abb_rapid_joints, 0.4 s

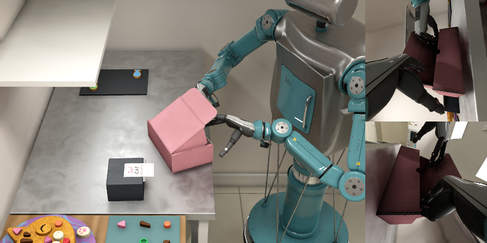R joints 21 43 -37 127 -15 -24 5, 527 -134 970, 93 1 -37, 19 84 50, 0, tips 14 29 124, 20 40 122, 4 45 124. L joints 28 32 -53 130 -28 -42 8, 497 49 977, 93 1 -38, -22 83 -51, 96, tips 15 12 123, 21 -105 124, 4 -106 125. Torso joints 279. Base. Camera 1133 1158 2015, -34 -72 -60, -90 43 0
T_ROB_R: MoveAbsJ [20.6,43.5,-36.8,126.7,-15.4,-24.2,4.9], vmax, fine, tool0;
T_ROB_R: g_MoveTo 0.0;
T_ROB_R: Set_thumb [14.3,28.9,123.5];
T_ROB_R: Set_index [20.0,40.0,121.7];
T_ROB_R: Set_middle [4.1,45.0,123.8];
T_ROB_L: MoveAbsJ [28.1,32.5,-53.3,130.1,-28.3,-42.5,7.6], vmax, fine, tool0;
T_ROB_L: g_MoveTo 96.0;
T_ROB_L: Set_thumb [15.1,12.2,122.8];
T_ROB_L: Set_index [21.1,-105.2,124.3];
T_ROB_L: Set_middle [4.2,-106.3,125.4];
Set_torso [279.3];
Set_base [0.0,0.0,0.0];

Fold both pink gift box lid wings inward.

T_ROB_R: MoveAbsJ [20.4,43.3,-36.7,126.5,-15.4,-24.0,5.0], vmax, fine, tool0;
T_ROB_R: Set_thumb [24.0,51.9,115.5];
T_ROB_R: Set_index [18.9,31.2,116.3];
T_ROB_R: Set_middle [5.5,34.8,117.1];
T_ROB_L: MoveAbsJ [30.0,50.6,-48.5,140.3,-11.5,-47.2,9.1], vmax, fine, tool0;
T_ROB_L: Set_thumb [15.6,12.3,123.4];
T_ROB_L: Set_index [21.1,-105.6,124.6];
Set_base [-0.1,0.0,0.0];
